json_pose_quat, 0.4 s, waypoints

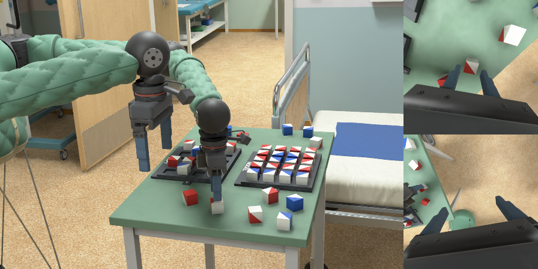R 847 -373 270, 0 0 -100, 0 -100 0, 110. L 887 -105 57, 0 0 -100, 40 -92 0, 46. Camera 1277 -1334 695, -30 89 -35, 95 30 -5
{"right": {"position": [0.847, -0.373, 0.270], "rotation": [0.000, 1.000, 0.000, -0.001], "gripper": 0.110}, "left": {"position": [0.887, -0.105, 0.057], "rotation": [0.001, 0.979, 0.203, -0.002], "gripper": 0.046}}

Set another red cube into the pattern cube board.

{"right": {"position": [0.847, -0.374, 0.269]}, "left": {"position": [0.887, -0.106, 0.027], "rotation": [-0.001, 0.979, 0.202, 0.002]}}
